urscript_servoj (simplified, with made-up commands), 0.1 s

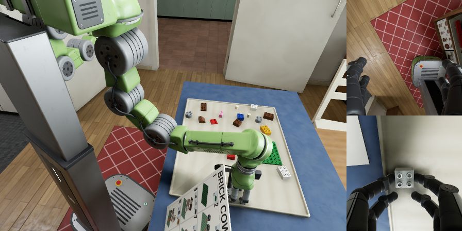R joints 80 -7 47 72 122 146 14, 153 -606 889, 0 0 -100, 89 46 0, 29, tips 19 -21 147, 18 23 147, -18 20 147, -18 -20 147. L joints 21 -10 89 33 122 145 -170, 490 358 997, 0 0 -100, 0 -100 0, 126, tips 18 74 147, 18 -74 147, -18 -74 147, -18 74 147. Torso joints 741. Base. Camera -299 -654 1580, 62 44 -65, 59 -81 1
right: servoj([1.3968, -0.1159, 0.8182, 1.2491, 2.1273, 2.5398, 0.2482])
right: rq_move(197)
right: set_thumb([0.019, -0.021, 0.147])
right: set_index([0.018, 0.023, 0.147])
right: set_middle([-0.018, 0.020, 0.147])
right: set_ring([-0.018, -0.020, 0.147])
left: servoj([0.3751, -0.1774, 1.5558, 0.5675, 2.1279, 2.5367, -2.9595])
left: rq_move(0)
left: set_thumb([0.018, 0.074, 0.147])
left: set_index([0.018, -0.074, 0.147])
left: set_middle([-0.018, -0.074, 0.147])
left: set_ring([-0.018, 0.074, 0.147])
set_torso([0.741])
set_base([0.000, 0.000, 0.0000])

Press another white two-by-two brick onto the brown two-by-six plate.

right: rq_move(193)
right: set_thumb([0.019, -0.022, 0.146])
right: set_index([0.018, 0.024, 0.147])
right: set_middle([-0.018, 0.015, 0.147])
right: set_ring([-0.018, -0.015, 0.147])
set_base([0.000, 0.000, 0.0002])
